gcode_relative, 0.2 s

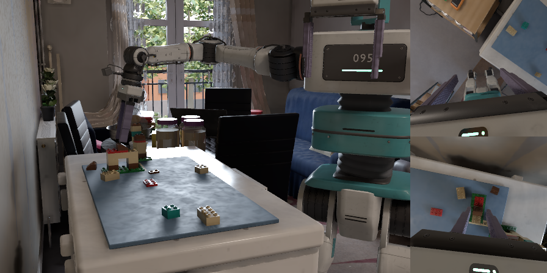R 288 -692 124, 17 -13 -98, -63 -78 0, 46. L 373 -15 340, 0 0 -100, 0 -100 0, 128. Base. Camera 1314 152 371, -87 -46 -19, -47 88 0

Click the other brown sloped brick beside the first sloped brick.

T1 G91 G1 X12.4 Y-41.9 Z12.7 A-1.1 B-1.9 C-6.3 S45.6
